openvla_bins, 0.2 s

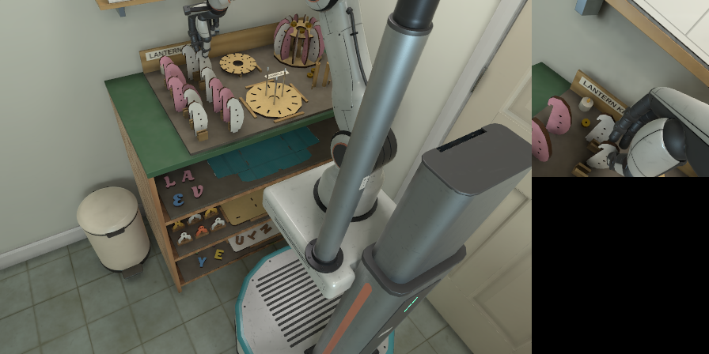R -219 -440 1275, -7 66 75, -52 -66 53, 14, tips 21 48 176, 33 84 178, 9 84 178, -14 57 94, -30 55 85. Base. Camera 1699, 7 -65 -75

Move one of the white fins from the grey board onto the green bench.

124 131 126 128 128 128 27 128 128 128 128 128 128 128 128 128 128 128 128 128 128 128 128 128 128
